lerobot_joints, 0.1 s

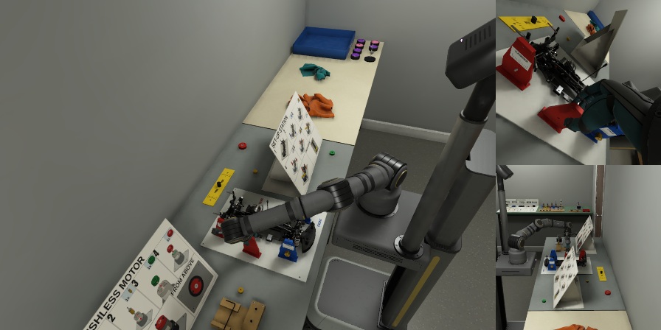R joints -65 71 -46 47 16 98 129, 437 299 98, 0 0 -100, -9 -100 0, 29, tips 13 19 104, 18 60 105, 3 60 105. Torso joints 583. Base. Camera 125 880 1066, 33 -65 -68, -91 -40 -6
{"j1.pos": -65.3, "j2.pos": 71.1, "j3.pos": -45.7, "j4.pos": 47.4, "j5.pos": 16.0, "j6.pos": 97.9, "j7.pos": 129.2, "grip.pos": 36, "thumb_x.pos": 12.9, "thumb_y.pos": 18.5, "thumb_z.pos": 104.3, "index_x.pos": 17.9, "index_y.pos": 60.2, "index_z.pos": 105.5, "middle_x.pos": 3.4, "middle_y.pos": 59.7, "middle_z.pos": 104.9, "t1.pos": 583.0, "forward.pos": 0.0, "left.pos": 0.0, "turn_left.pos": 0.0}

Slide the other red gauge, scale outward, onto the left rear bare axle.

{"j1.pos": -65.4, "j2.pos": 71.5, "j3.pos": -45.6, "j4.pos": 47.6, "j5.pos": 16.1, "j6.pos": 97.3, "j7.pos": 129.4, "grip.pos": 36, "thumb_x.pos": 13.0, "thumb_y.pos": 18.2, "thumb_z.pos": 104.5, "index_x.pos": 17.9, "index_y.pos": 60.2, "index_z.pos": 105.4, "middle_x.pos": 3.5, "middle_y.pos": 59.2, "middle_z.pos": 105.6, "t1.pos": 583.0, "forward.pos": -0.2, "left.pos": 0.0, "turn_left.pos": 0.0}
